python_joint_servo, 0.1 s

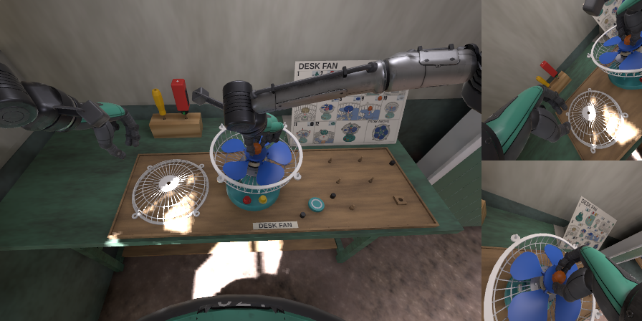R joints 101 21 -112 105 60 -88 121, 469 -39 1029, 1 0 -100, 84 -54 1, 21, tips 15 28 124, 24 64 125, 7 64 126, -10 42 57, -22 41 52. L joints 65 86 -66 133 64 -60 40, 410 254 1089, 0 0 -100, -98 22 0, 23, tips 15 -28 124, 24 -66 125, 7 -65 126, -10 -40 66, -21 -39 60. Torso joints 373. Base. Head 0 49. Camera 88 1 1427, 64 0 -77, 0 -100 0
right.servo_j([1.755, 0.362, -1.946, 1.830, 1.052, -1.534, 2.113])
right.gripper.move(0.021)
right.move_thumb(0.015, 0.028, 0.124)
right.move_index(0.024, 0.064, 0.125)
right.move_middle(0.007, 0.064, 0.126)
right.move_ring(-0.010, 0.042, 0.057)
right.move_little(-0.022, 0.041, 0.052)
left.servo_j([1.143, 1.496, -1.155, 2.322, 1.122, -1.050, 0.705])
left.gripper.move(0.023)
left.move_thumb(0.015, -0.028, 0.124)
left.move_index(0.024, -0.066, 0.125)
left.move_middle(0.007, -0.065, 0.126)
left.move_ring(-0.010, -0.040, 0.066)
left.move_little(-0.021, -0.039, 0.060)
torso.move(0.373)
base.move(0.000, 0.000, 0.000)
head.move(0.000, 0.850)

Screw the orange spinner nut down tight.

right.servo_j([1.705, 0.259, -1.901, 1.679, 1.171, -1.716, 2.339])
right.gripper.move(0.006)
right.move_thumb(0.015, 0.035, 0.123)
right.move_index(0.024, 0.061, 0.125)
right.move_middle(0.007, 0.061, 0.125)
right.move_ring(-0.011, 0.042, 0.056)
right.move_little(-0.021, 0.041, 0.052)
left.servo_j([1.140, 1.496, -1.157, 2.326, 1.115, -1.048, 0.711])
left.gripper.move(0.022)
left.move_middle(0.007, -0.065, 0.125)
left.move_ring(-0.010, -0.041, 0.066)
left.move_little(-0.021, -0.039, 0.059)
torso.move(0.375)
